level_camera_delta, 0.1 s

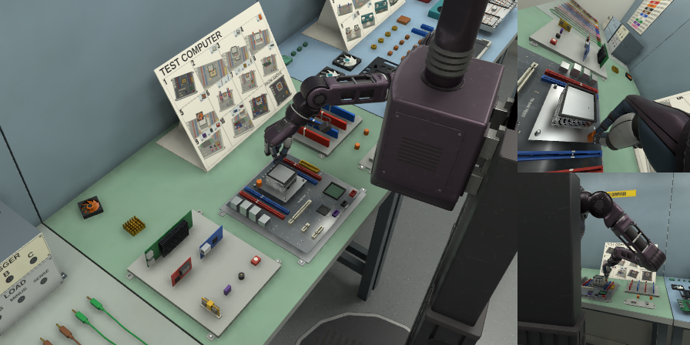R 54 989 1007, 0 100 0, -93 -1 -38, 0, tips 12 33 105, 14 43 105, 5 37 62, -9 34 56, -18 33 50. Base. Camera 1043, 0 72 70, 100 0 0

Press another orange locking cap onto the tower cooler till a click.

R500506500500500500501t501509496i502490496m500500499r500500498l500500498 B500500500
